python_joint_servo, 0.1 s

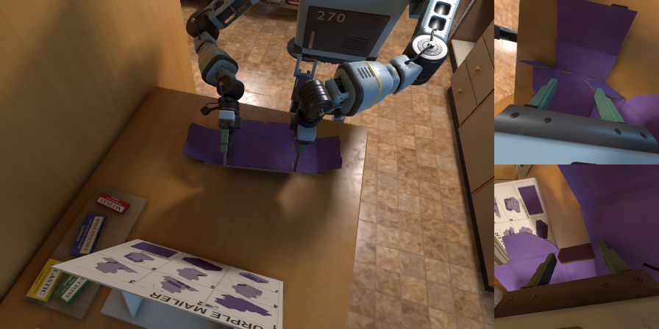R joints 48 53 -46 107 11 -40 -37, 586 -297 816, 84 14 -53, -52 -8 -85, 80. L joints 104 -6 -89 53 92 -90 -23, 517 -68 864, -20 -3 -98, 97 13 -21, 72. Torso joints 424. Base. Camera 1112 -96 1544, -55 -13 -82, -25 97 1
right.servo_j([0.844, 0.920, -0.795, 1.862, 0.186, -0.703, -0.652])
right.gripper.move(0.080)
left.servo_j([1.821, -0.107, -1.562, 0.926, 1.603, -1.562, -0.406])
left.gripper.move(0.072)
torso.move(0.424)
base.move(0.000, 0.000, 0.000)

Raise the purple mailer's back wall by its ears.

right.servo_j([0.853, 0.921, -0.799, 1.857, 0.197, -0.702, -0.660])
right.gripper.move(0.081)
left.servo_j([1.804, -0.120, -1.564, 0.882, 1.611, -1.564, -0.442])
left.gripper.move(0.074)
